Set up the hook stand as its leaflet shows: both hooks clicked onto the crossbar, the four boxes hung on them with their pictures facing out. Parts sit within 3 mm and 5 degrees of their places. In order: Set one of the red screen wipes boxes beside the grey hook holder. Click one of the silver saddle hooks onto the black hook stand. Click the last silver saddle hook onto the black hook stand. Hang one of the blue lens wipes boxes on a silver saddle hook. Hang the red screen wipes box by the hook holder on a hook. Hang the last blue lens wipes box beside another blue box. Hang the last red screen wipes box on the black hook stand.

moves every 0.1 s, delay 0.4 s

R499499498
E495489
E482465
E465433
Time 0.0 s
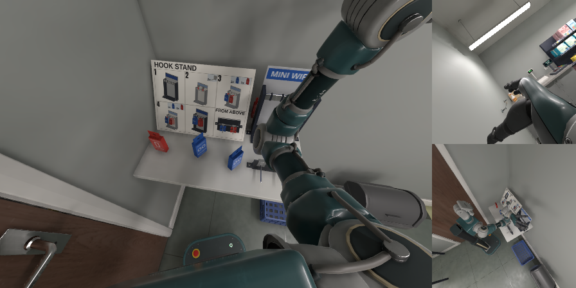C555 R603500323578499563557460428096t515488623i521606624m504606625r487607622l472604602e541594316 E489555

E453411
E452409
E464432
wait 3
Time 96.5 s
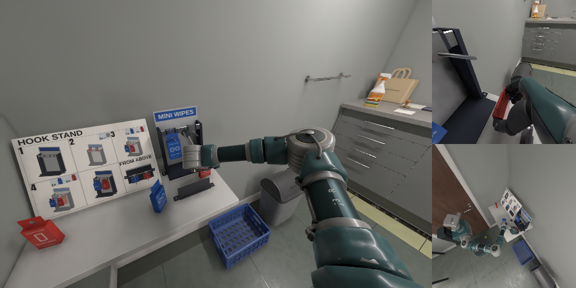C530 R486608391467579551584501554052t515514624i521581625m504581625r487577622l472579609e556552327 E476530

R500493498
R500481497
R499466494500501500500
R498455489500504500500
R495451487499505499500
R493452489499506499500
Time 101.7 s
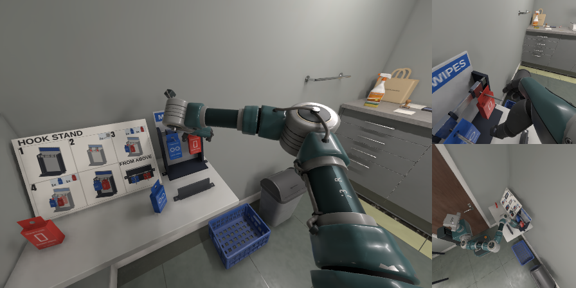C530 R477575388466581547582500558077t515500625i521593626m504593626r487594622l473593608e551537325 E476530

R472523455500473501500
R471523458500474500500
R472522461500476500500e500510503
R478516470500481500500e499506502
R485511479500487501500e500504501
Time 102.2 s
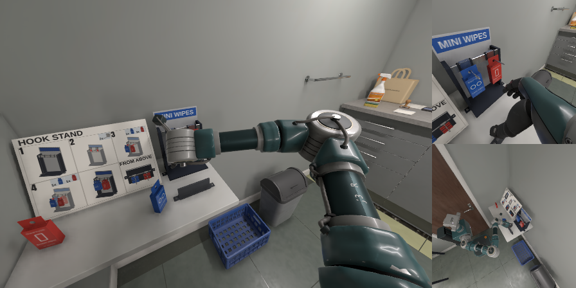C530 R468585363450581532554500584078t515500625i521593626m504593626r487594622l473593608e560541324 E476530

R493505488500493501500
hold
hold
hold
R494509500
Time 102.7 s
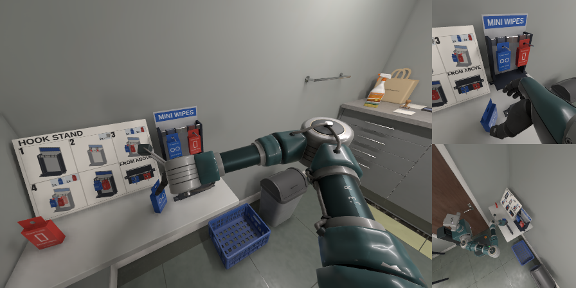C530 R456595345442580512520500598078t515500625i521593626m504593626r487594622l473593608e560545325 E476530

R488519501
R484526502499500499500
R483524502
R485521502
R488517501
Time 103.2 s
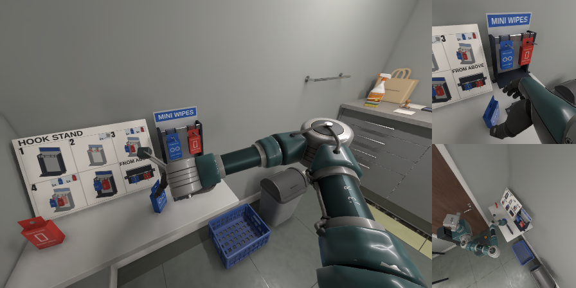C530 R455596345441580511518500598078t515500625i521593626m504593626r487594622l473593608e559546326 E476530

R493509500
hold
hold
hold
hold
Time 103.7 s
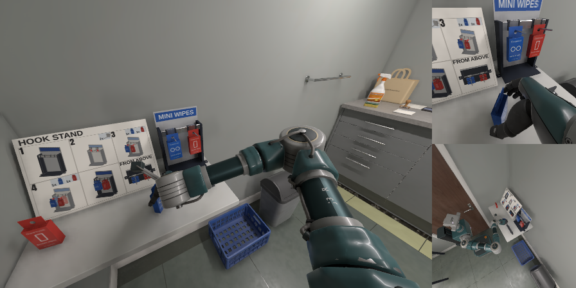C530 R448608346442581510518501598078t515500625i521593626m504593626r487594622l473593608e550552329 E476530

Rt500501500i500498500m500498500r500498500l500497501
Rt500507500i500492500m500492500r500492500l500491501
Rt500511500i500488500m500488500r500489500l500488501
Rt500510500i500489500m500488500r500489500l500494500
Rt500510500i500495500m500495500r500495500l500496500
Rt500503500i500496500m500496500r500495500
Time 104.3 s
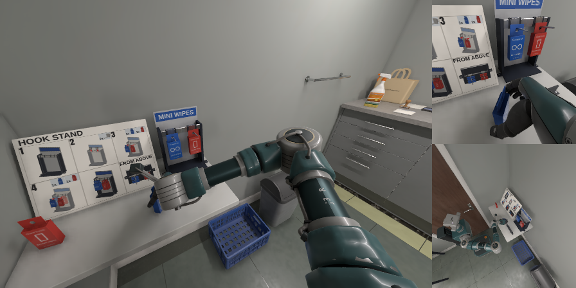C530 R447609346442581510518501598076t515501625i521592625m504592626r487593622l473590609e550552329 E476530

Rt501500500i500499500m500498500r500494500l500495500
Rt501503499i500496499m500497499
Rt501510499i500495499m500497499
Rt500511499
Rt500512499i500493500m500495499r500497500l500498500
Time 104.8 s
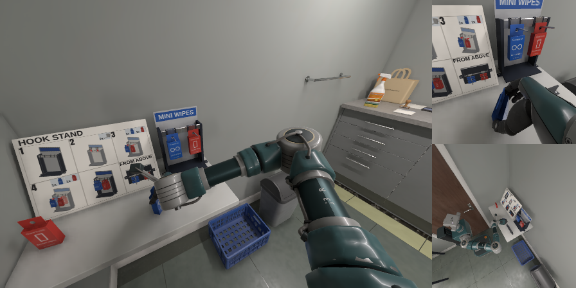C530 R447609346442581510518501598053t515511625i521580626m504580626r487579622l473579609e550552329 E476530

Rl500497500
Rm500494499r500497500
hold
hold
R501487499500502500500
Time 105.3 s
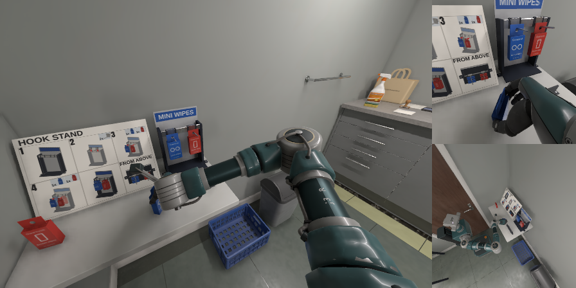C530 R447609346442581510518501598051t515513624i521579625m504579625r487574622l473575609e550552329 E476530

R503474500500504500500
R511462502500511500500
R518459504500518500500e501475495
R523459508500524499500
R524462511500527499500
R521470518500528499500
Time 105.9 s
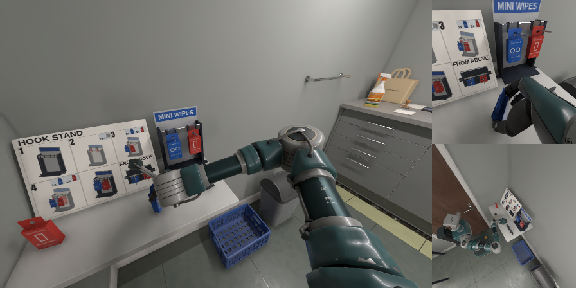C530 R448604346442581512520501598051t515512624i521578626m504578625r487572622l473574609e550550328 E476530

R517478525500528499500
R513488534500529499500
R509495540500528499500
R504499541500524499500
R500500538500519500500
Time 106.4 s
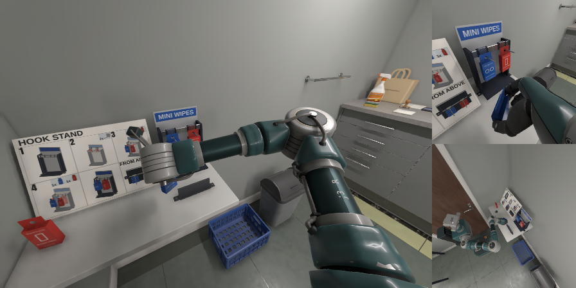C530 R459585352451581532556501583051t515512624i521578626m504578625r487572622l473574609e548539326 E476530

R496499530501512500500
R494499522501506500500
R495499511
hold
hold
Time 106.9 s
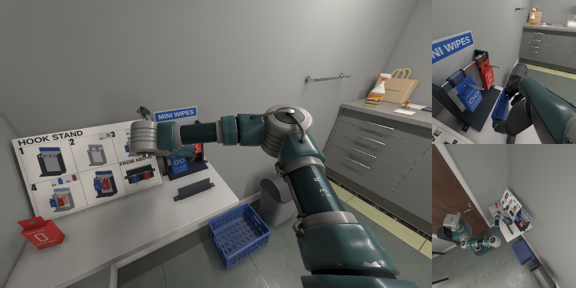C530 R464582372470582549586501551051t515512624i521578626m504578625r487572622l473574609e537539327 E476530

hold
R498499503501500500500
R496499508502500501500
R493500513
R492501514
